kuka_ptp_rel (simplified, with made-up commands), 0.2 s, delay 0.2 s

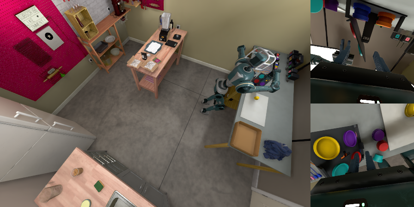R joints 95 -9 -91 70 -86 89 -78, 436 130 149, 2 1 -100, -41 -91 -2, 20. L joints 70 92 -130 136 90 51 143, 354 253 118, 90 -43 0, 43 90 -2, 69. Torso joints 400. Base. Camera -783 -1209 1476, -15 39 -91, 96 28 -4

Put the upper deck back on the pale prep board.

R: PTP_REL {A1 -0.11, A2 1.56, A3 0.70, A4 2.46, A5 -1.03, A6 -2.36, A7 0.99}
R: GRIP(30.5)
L: PTP_REL {A1 0.01, A2 -0.02, A3 -0.01, A4 0.03, A5 0.05, A6 0.00, A7 -0.08}
